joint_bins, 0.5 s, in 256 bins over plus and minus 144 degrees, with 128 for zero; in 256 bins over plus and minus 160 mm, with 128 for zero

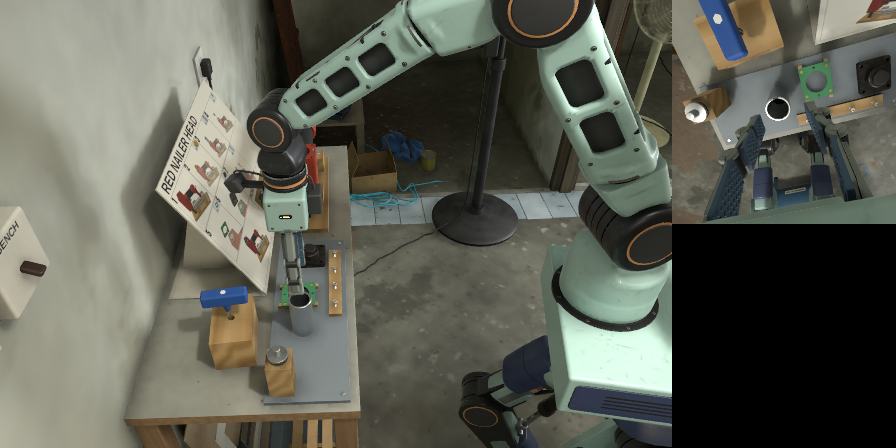R joints -18 26 -21 103 11 52 -19, 510 11 148, 1 0 -100, 20 -98 1, 56. Torso joints 328. Base. Camera 293 633 783, 17 -75 -64, -98 -19 -4

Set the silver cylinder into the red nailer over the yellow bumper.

127 129 128 129 128 127 129 103 128 128 128 128
